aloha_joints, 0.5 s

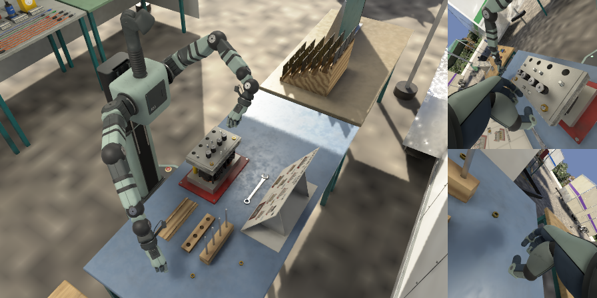R joints 111 47 2 60 4 -9 -24, 564 -585 65, 1 0 -100, 88 -47 1, 13, tips 14 21 90, 14 58 92, 5 37 62, -8 34 55. L joints 132 18 35 79 0 -62 -89, 522 72 281, 0 0 -100, 21 98 0, 15, tips 14 -20 91, 14 -58 91, 5 -37 63, -8 -34 55. Torso joints 722. Base. Camera 1106 -979 1428, -35 58 -74, 86 51 -1
[2.297, 0.321, 0.612, 1.385, 0.000, -1.074, -1.553, 0.18, 0.014, -0.020, 0.091, 0.014, -0.058, 0.091, 0.005, -0.037, 0.063, -0.008, -0.034, 0.055, 1.939, 0.823, 0.036, 1.041, 0.064, -0.166, -0.415, 0.17, 0.014, 0.021, 0.090, 0.014, 0.058, 0.092, 0.005, 0.037, 0.062, -0.008, 0.034, 0.055, 0.722, 0.000, 0.000, 0.000]

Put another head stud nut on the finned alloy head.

[2.295, 0.326, 0.609, 1.382, -0.002, -1.078, -1.557, 0.18, 0.014, -0.020, 0.090, 0.014, -0.058, 0.092, 0.005, -0.037, 0.063, -0.008, -0.034, 0.055, 1.946, 0.818, 0.034, 1.050, 0.071, -0.160, -0.414, 0.16, 0.014, 0.021, 0.090, 0.014, 0.057, 0.092, 0.005, 0.036, 0.062, -0.008, 0.034, 0.056, 0.722, 0.000, -0.077, 0.201]
